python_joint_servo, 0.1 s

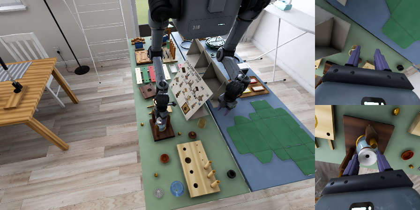R joints -27 2 2 109 8 -80 57, 274 -300 126, 4 -8 -100, 91 41 0, 51. L joints -11 -6 -9 106 -54 -99 -6, 326 103 193, 0 0 -100, 92 40 0, 42. Torso joints 786. Base. Camera 812 -385 974, -62 8 -78, 17 98 -3
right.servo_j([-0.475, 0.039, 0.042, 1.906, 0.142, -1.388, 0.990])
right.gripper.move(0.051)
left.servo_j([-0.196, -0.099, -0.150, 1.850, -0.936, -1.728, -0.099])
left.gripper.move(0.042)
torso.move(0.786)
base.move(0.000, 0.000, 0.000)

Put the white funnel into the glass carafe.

right.servo_j([-0.479, 0.046, 0.038, 1.903, 0.134, -1.377, 0.982])
right.gripper.move(0.041)
left.servo_j([-0.197, -0.100, -0.150, 1.851, -0.936, -1.729, -0.099])
